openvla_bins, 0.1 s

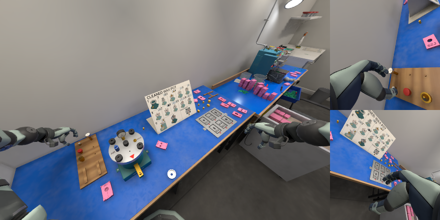R 394 128 489, 1 74 67, -9 -67 74, 65, tips 13 1 105, 20 78 106, 6 78 106, -8 34 56. L -522 166 616, 0 74 67, -10 67 -73, 41, tips 12 -13 104, 20 -66 105, 5 -67 105, -8 -34 55. Base. Camera 1501, 0 -74 -67

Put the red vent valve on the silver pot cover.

128 128 128 128 128 128 205 128 128 128 128 128 128 128 128 128 128 128 128 125 140 138 128 128 128 132 128 128 128 128 128 128 128 128 128 128 128 128 128 128 128
